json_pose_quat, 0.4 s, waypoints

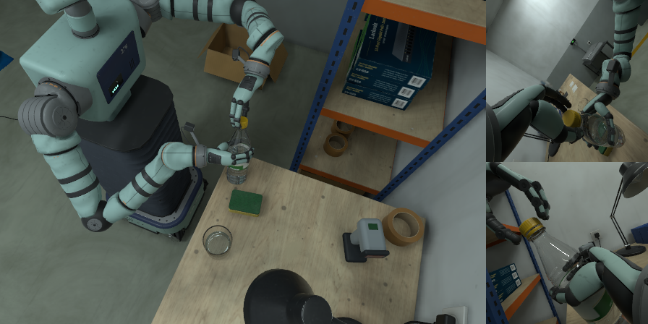R 515 -64 162, 52 82 -24, 85 -45 28, 31, tips 16 14 103, 17 62 104, 1 54 107. L 490 -49 262, 11 -35 -93, 8 94 -34, 40, tips 13 -13 104, 17 -66 106, 4 -65 106. Camera 656 -521 954, -15 45 -88, 93 36 3
{"right": {"position": [0.515, -0.064, 0.162], "rotation": [0.213, -0.627, -0.478, -0.577], "gripper": 0.031, "thumb": [0.016, 0.014, 0.103], "index": [0.017, 0.062, 0.104], "middle": [0.001, 0.054, 0.107]}, "left": {"position": [0.490, -0.049, 0.262], "rotation": [0.059, 0.030, 0.982, -0.174], "gripper": 0.040, "thumb": [0.013, -0.013, 0.104], "index": [0.017, -0.066, 0.106], "middle": [0.004, -0.065, 0.106]}}

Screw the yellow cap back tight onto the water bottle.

{"right": {"position": [0.515, -0.065, 0.162], "rotation": [0.208, -0.630, -0.478, -0.576], "gripper": 0.016, "thumb": [0.018, 0.052, 0.090], "index": [0.017, 0.044, 0.100], "middle": [0.004, 0.033, 0.098]}, "left": {"position": [0.490, -0.050, 0.262], "rotation": [0.059, 0.033, 0.982, -0.175], "thumb": [0.012, -0.012, 0.104]}}
